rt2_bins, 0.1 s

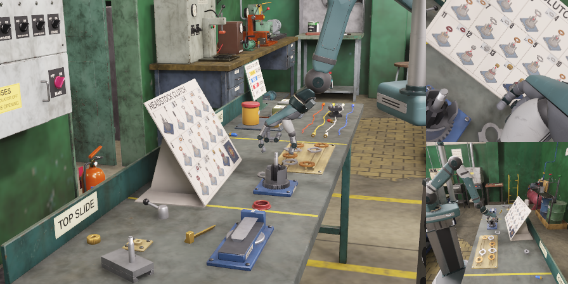R 185 479 91, -10 4 -99, 42 91 -1, 46, tips 15 5 122, 15 88 122, 7 44 74. Base. Camera -1414 890 543, 96 -13 -25, -14 -99 -2

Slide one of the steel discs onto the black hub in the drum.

0 138 129 119 125 123 131 171 129 133 121 128 127 128 128 128 128 128 128 128
